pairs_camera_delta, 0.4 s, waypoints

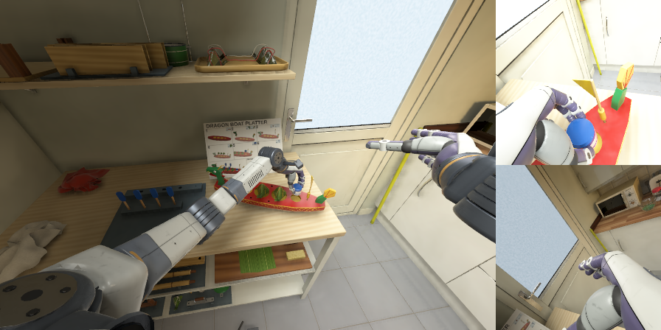R 299 -50 362, -29 -29 91, 95 -20 23, 96, tips 15 -12 123, 21 106 124, 4 106 125, -13 107 122, -28 104 102. L 213 98 780, 25 89 39, -69 44 -58, 38, tips 15 -19 124, 23 -71 125, 6 -73 125, -10 -42 56, -21 -42 51. Base. Head 24 38. Camera 672, 0 -79 -62

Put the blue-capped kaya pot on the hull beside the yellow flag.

R: position x=+0 y=+0 z=-1 rotation rx=+0.1 ry=+0.0 rz=-0.1 | L: position x=+6 y=+17 z=+15 rotation rx=+0.1 ry=+1.0 rz=+0.3 grip=-15 thumb thumb_x=+0 thumb_y=-12 thumb_z=-2 index index_x=+0 index_y=+4 index_z=-1 middle middle_x=+0 middle_y=+5 middle_z=-1 ring ring_x=+0 ring_y=+0 ring_z=+0 little little_x=+1 little_y=+1 little_z=+0 | base forward=+0 left=+0 turn_left=+0.0
